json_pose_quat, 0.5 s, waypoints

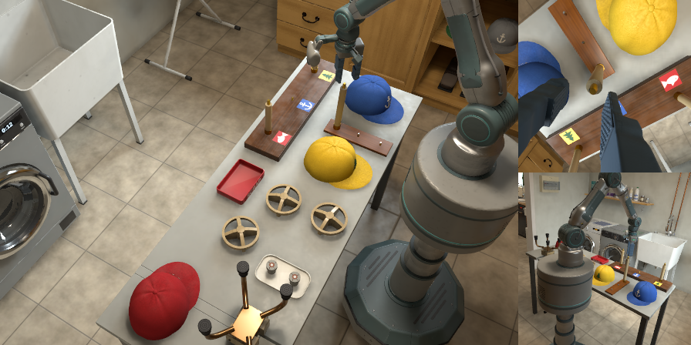R 533 -36 267, -1 0 -100, 59 81 -1, 44. Base. Camera -143 1102 1422, 41 -44 -80, -73 -68 0
{"arm": {"position": [0.533, -0.036, 0.267], "rotation": [0.007, -0.310, -0.951, 0.001], "gripper": 0.044}, "base": [0.000, 0.000, 0.000]}

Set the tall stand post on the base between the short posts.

{"arm": {"position": [0.531, -0.039, 0.170], "rotation": [0.004, -0.310, -0.951, 0.003]}}
